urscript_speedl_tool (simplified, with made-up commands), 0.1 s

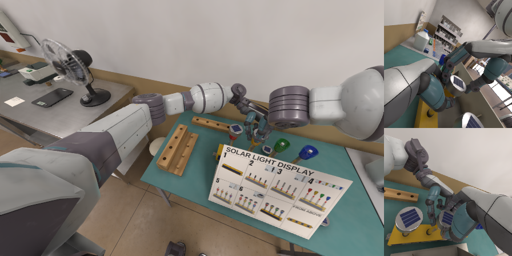R 294 425 338, -2 100 0, 71 2 71, 48, tips 21 23 153, 34 93 155, 8 90 154. L 294 468 351, -22 44 -87, -97 0 24, 21, tips 22 -30 153, 22 -86 154, 9 -56 79. Base. Camera 692, 0 75 66, 100 0 0

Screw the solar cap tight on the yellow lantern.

right: speedl(in_tool([0.003, -0.009, 0.003, 0.00, 0.01, 2.12]), a=5)
right: rq_move(183)
right: set_thumb([0.000, 0.000, 0.000])
right: set_index([0.000, 0.000, 0.000])
right: set_middle([0.000, 0.000, 0.000])
left: speedl(in_tool([0.000, 0.000, 0.000, 0.00, 0.00, 0.00]), a=5)
left: rq_move(243)
left: set_thumb([0.000, 0.000, 0.000])
left: set_index([0.000, 0.000, 0.000])
left: set_middle([0.000, 0.000, 0.000])
set_base([0.000, 0.000, 0.00])
